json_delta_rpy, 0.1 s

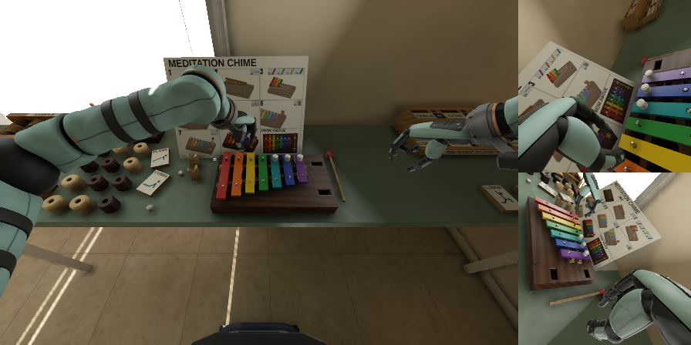R 491 -303 952, 0 0 -100, 82 57 0, 13, tips 13 21 105, 13 57 106, 5 37 62. L 599 33 907, 2 -2 -100, -84 55 -2, 17, tips 13 -18 105, 13 -60 105, 6 -37 62. Base. Head 0 34. Camera 228 -1 1231, 64 0 -77, 0 -100 0

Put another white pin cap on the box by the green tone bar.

{"right": {"grip": 0.17}, "left": {"position": {"x": -0.5, "y": 19.3, "z": -1.7}, "rotation": {"roll": 0.5, "pitch": -0.3, "yaw": 3.9}, "grip": 0.22}}
